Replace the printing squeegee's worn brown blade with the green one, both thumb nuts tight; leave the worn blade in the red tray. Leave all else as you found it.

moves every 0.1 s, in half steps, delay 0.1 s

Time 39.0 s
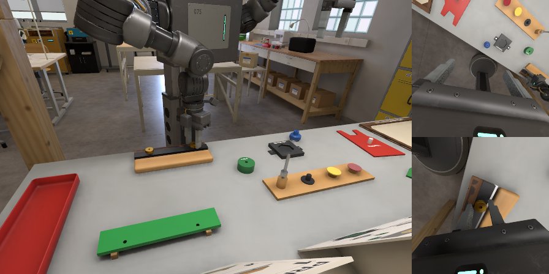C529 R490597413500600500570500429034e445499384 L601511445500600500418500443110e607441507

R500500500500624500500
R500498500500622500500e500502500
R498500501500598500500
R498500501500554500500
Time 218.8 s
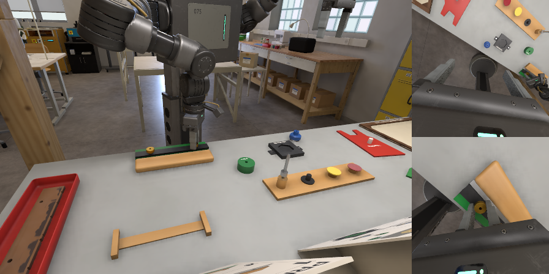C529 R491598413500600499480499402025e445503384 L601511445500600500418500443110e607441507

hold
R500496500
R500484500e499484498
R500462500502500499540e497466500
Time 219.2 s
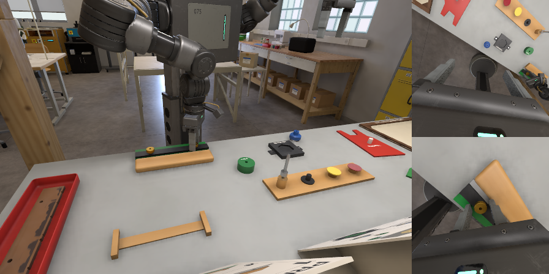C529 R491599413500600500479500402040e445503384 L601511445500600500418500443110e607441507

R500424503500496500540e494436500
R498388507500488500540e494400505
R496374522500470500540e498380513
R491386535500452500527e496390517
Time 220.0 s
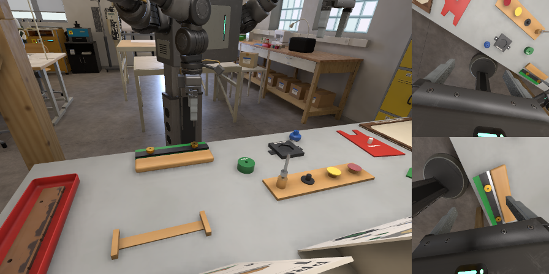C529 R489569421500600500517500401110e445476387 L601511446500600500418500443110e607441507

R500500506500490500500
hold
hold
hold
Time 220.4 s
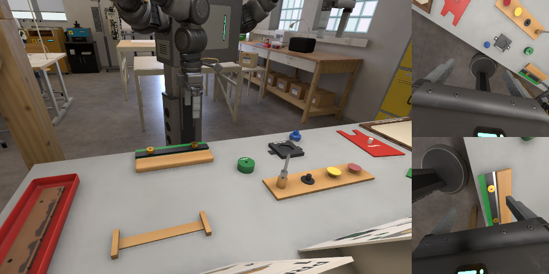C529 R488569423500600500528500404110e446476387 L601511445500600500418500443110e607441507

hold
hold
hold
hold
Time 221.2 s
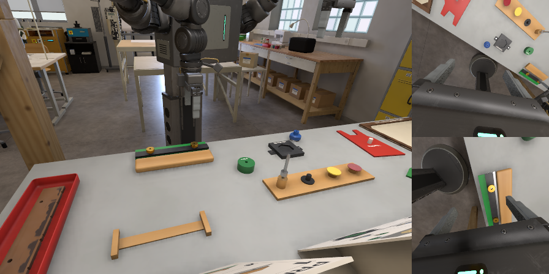C529 R488569423500600500528500404110e446476387 L601511445500600500418500443110e607441507

done
